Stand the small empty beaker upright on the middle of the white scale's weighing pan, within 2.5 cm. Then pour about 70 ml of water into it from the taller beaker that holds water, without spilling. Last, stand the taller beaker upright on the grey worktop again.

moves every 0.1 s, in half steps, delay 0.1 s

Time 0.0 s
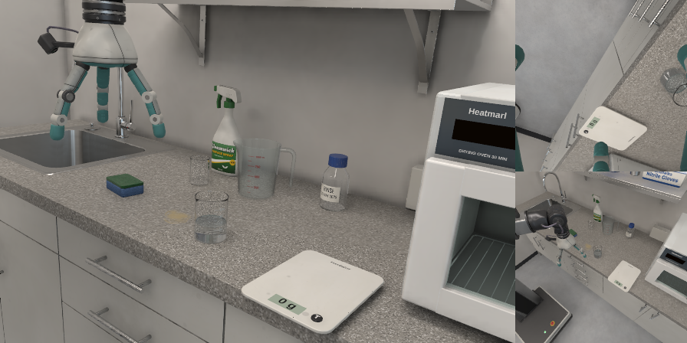C517 R441532424500600500560500580142t500418647i571541647m429541647e418470416

hold
R500504500
R500512500e500512500
R500526500e500526500
R500538500e500538500
R500552500e500544500
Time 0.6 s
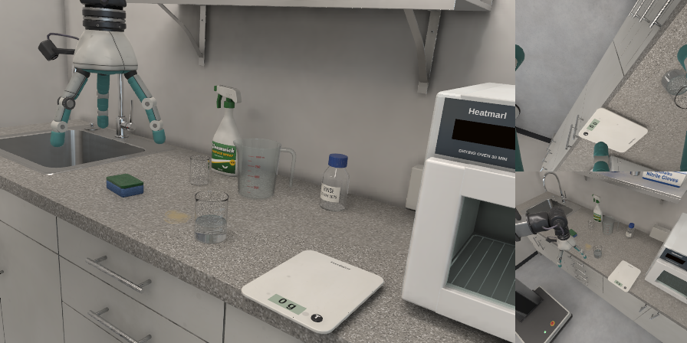C517 R441535424500600500560500580142t500418647i571541647m429541647e418473416

R500560500e500548500
R500562500e500548500
R500558500e500546500
R500560500e500546500
R500558500e500546500
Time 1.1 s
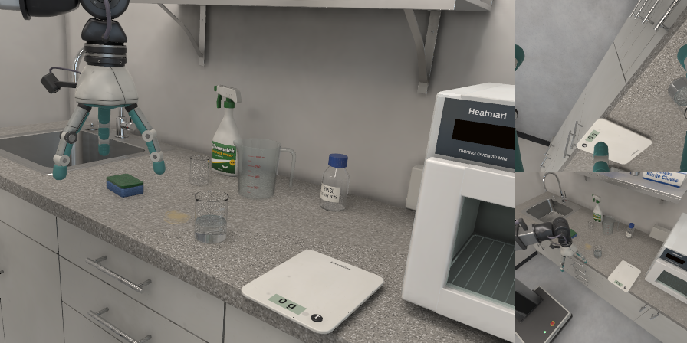C517 R442548425500600500560500580142t500418647i571541647m429541647e418485416

R500560500e500546500
R499560498e500546500
R499560498e500546500
R500560500e500546500
R500558500e500546500
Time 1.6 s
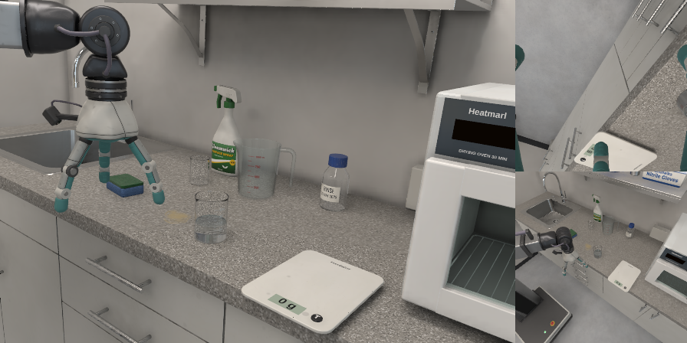C517 R441560424500600500560500580142t500418647i571541647m429541647e418497416

R500560500e500546500
R500554500e500546500
R500546500e500546500
R500530500e500530500
hold
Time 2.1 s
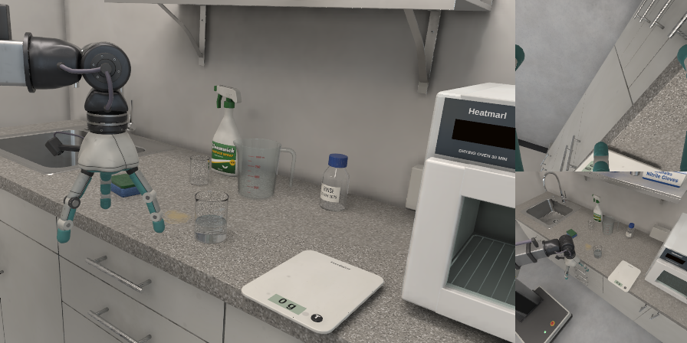C517 R441572424500600500560500580142t500418647i571541647m429541647e418510416

hold
R500498514t500501500
R498500534t500504500i497498500m503498500
R497500569500498500500t500507500i494496500m506496500
R495500596t500509500i491495500m509495500
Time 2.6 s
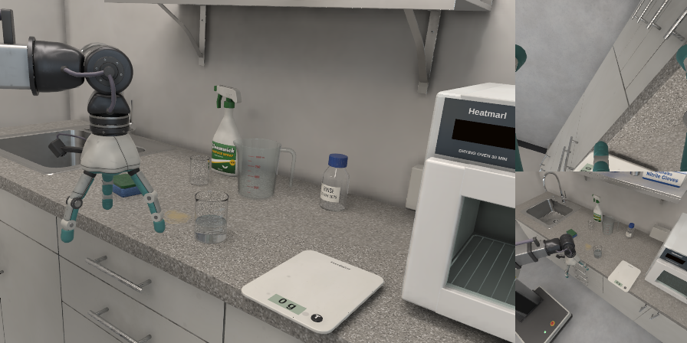C517 R441573429500600500560500580142t500421647i569540647m431540647e418511419

R496500612500498500500t500510500i491495500m509495500
R498500615t500509500i491495500m509495500
R500500614t500507500i491495500m509495500
R504500614t500505500i491495500m509495500
R509500613503502501500t500505500i491495500m509495500
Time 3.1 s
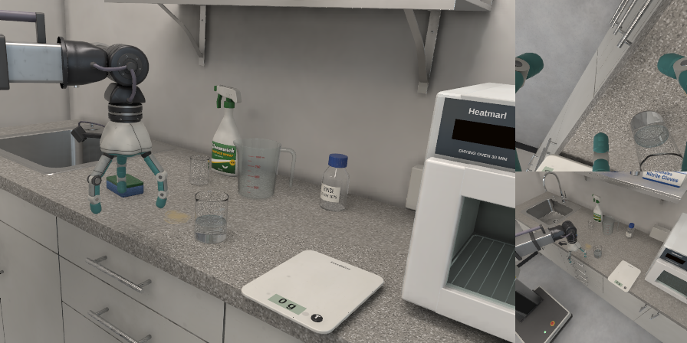C517 R440573457500600499559501581111t500435647i555531647m445531647e419511442

R511500614503504501500t500506500i491495500m509495500
R513500613500506500500t500507500i492495500m508495500
R515500612500506500500t500508500i496498500m504498500
R519500611t500508500i497498500m503498500
R521500610503504501500t500500499i496498499m504498499
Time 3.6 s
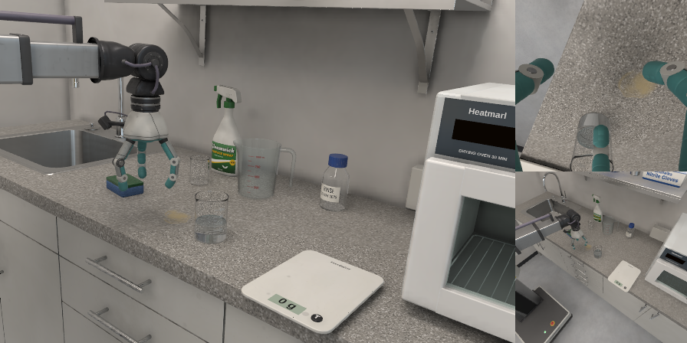C517 R443573486500600499562500578088t500445647i544525647m456525647e423511468

R524500611502506499500t500509499i482489496m518489496
R524500611500508500500t500499500i500500499m500500499
R525500610500508500500t500502500i504503501m496503501
R527500609501508502500t500503500i507504501m493504501
R527500609502508499500t500502500i504502501m496502501
